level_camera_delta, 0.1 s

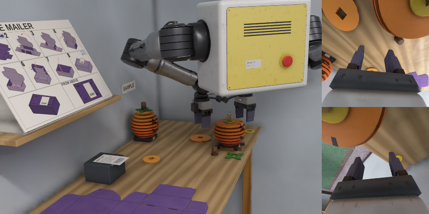R 370 477 1652, 0 100 0, -44 0 90, 64. L 163 471 1571, 0 100 0, 39 0 -92, 54. Base. Camera 592, -1 24 97, 100 5 0

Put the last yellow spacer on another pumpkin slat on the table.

R523527554500499500499 L442519535500508500500 B500500500
